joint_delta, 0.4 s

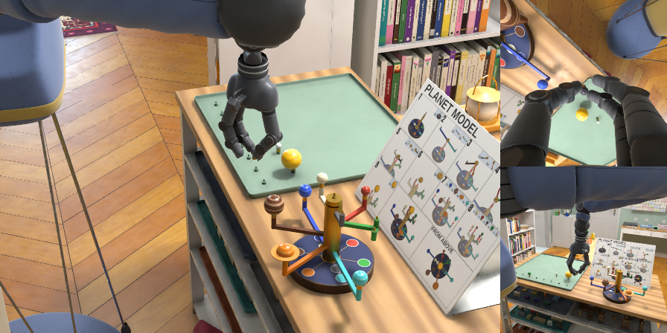R joints 101 47 -114 133 -72 -5 38, 542 -212 159, 0 4 -100, -71 70 3, 11, tips 0 -14 177, 15 23 178, -15 17 176. Torso joints 773. Base. Camera 273 -1669 1047, 15 83 -53, 98 -18 -1

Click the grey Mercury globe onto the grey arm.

R529600495452483536498489t500504499i500500500m500493497 T502 B500500500
